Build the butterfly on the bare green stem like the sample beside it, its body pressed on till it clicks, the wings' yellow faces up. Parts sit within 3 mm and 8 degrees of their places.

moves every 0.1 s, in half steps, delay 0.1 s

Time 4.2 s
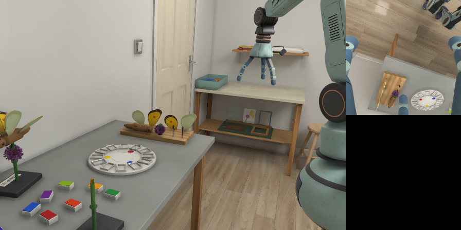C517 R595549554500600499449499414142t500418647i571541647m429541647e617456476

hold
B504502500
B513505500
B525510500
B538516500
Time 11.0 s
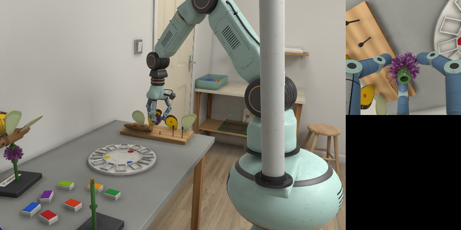C517 R488594549501600500405501469046t500471646i528516646m473515647e533474502

R475462381498464500500
R475464381498466500500
R475466381498466500500
R475468379498466500500
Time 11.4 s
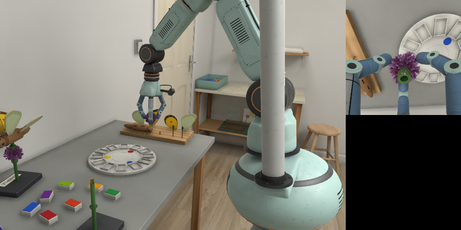C517 R483586523501600500416501446046t500471646i528516646m473516646e538465487

R477470379498466500500
R475470377498466500500
R475472379498466500500
R475474377498466500500
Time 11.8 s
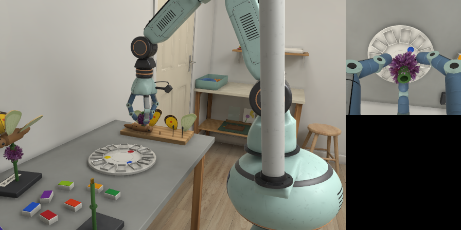C517 R479579497501600501433501426046t500471646i528515646m473516646e542461477

R475476377498466500500
R473476375498466500500
R475478375498466500500
R475480375498466500500
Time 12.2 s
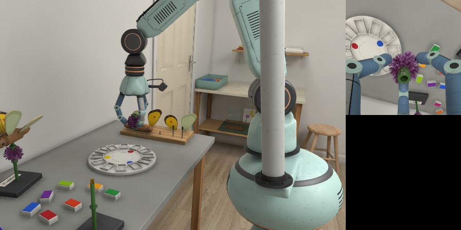C517 R474573470501600501454501411046t500471646i528515646m473516646e544459470

R475482377498466500500
R473482377498466500500
R473484373498464500500
R473488373498464500500
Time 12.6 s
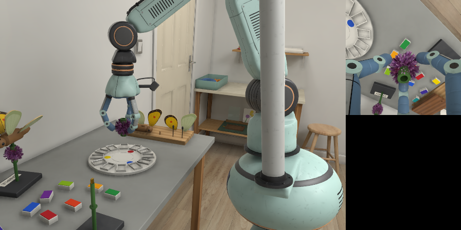C517 R470569447501600501475501403046t500471646i528515646m473516646e540460462

R475492375498468500500
R475496377498470500500
R476504385498476500500
R480512399498482500500t500504499i492497498
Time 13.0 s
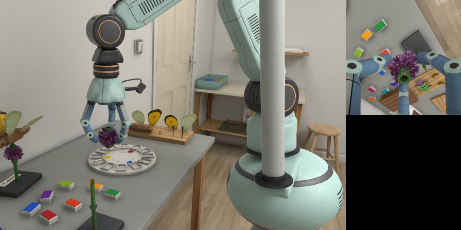C517 R465567420501600501500501400046t500471646i528515646m473516646e532465452

R485522425498488500500
R490528454498494500500
R495528480
R500524494
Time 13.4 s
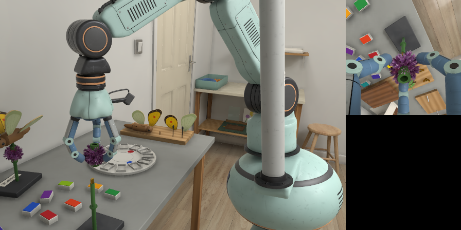C517 R461571400501600501512501401045t500471646i528516646m473516646e525471442

R500514500
hold
hold
hold
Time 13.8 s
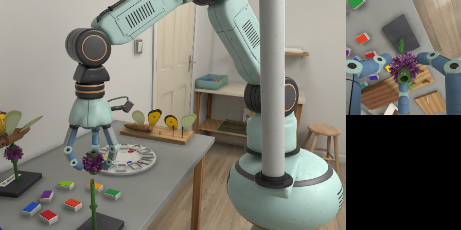C517 R461574399501600501512500401046t500471646i527516646m473516646e524472442

R496500506
R490500508
R492500506
hold
hold
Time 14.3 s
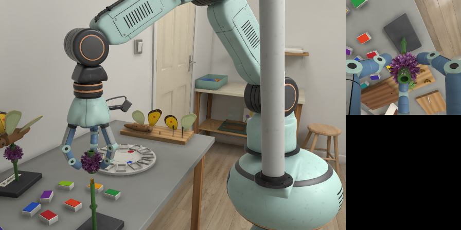C517 R459574400501600500512500401046t500471646i527516646m473516646e524472442

R500504500
R500510500
R500516500
R500520500
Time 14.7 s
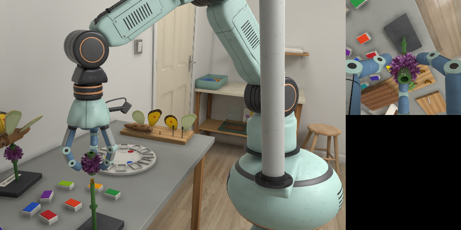C517 R459576400501600501512500401045t500471646i527516646m473516646e523473442

R500520500
R500516500i492495497
hold
R500502500
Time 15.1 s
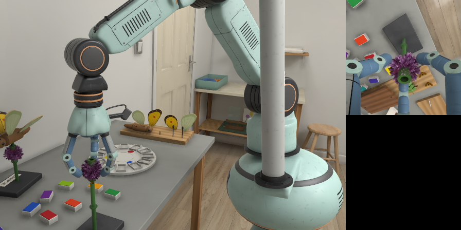C517 R459579400501600501512500401045t500471646i527516646m473516646e522474441

Ri494496498
hold
R500502500
R500510500
R502520500
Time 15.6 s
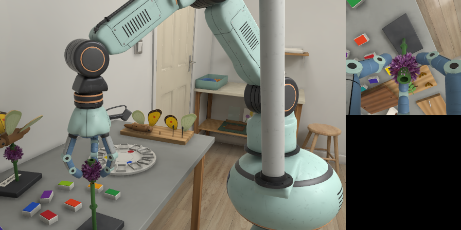C517 R459580400501600501512500401045t500471646i527515646m473516646e522474441

R502532500
R500542500
R500548502
R502548502
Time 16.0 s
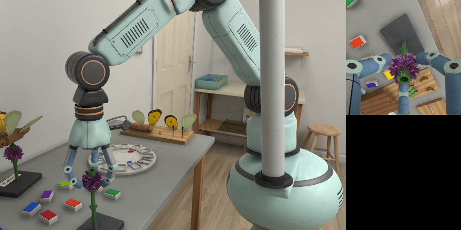C517 R459587400501600501512500401045t500471646i527515646m473516646e520476440

R502540500
R500530500i493496498
R500522500
R500514500500500502500
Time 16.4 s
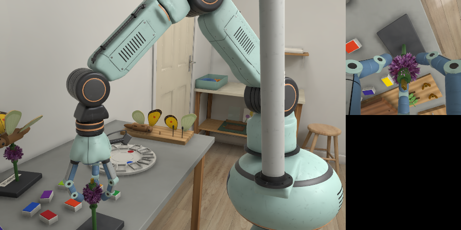C517 R459595400501600501512500401045t500471646i527515646m473516646e516480438

Rm507496497
hold
hold
Rt500502500i497498499m503498499
Rt500499500i500500501m500500501
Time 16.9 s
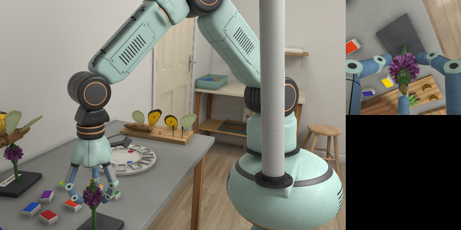C517 R459597400500600501512501401045t500471646i527515646m473516646e516480438

Rt500498500i502501500m498501500
Rt500496500i504502500m497502500
Rt500491500i507504500m493504500
hold
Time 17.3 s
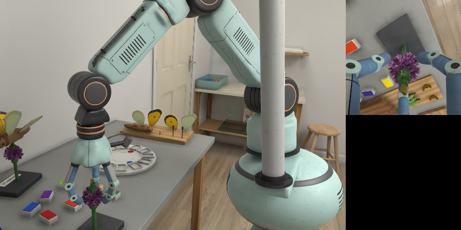C517 R459597400500600501512501401050t500469646i529516646m471517646e516480438

Rt500494500m496502500
hold
hold
hold
R500488500t500498500i502501500m498501500
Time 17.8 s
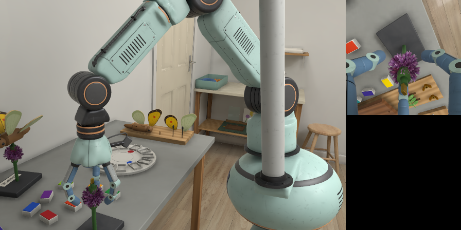C517 R459597400500600501512501401064t500460646i535520647m465520647e516480438

R500472500
R502448500
R502430500
R500428502
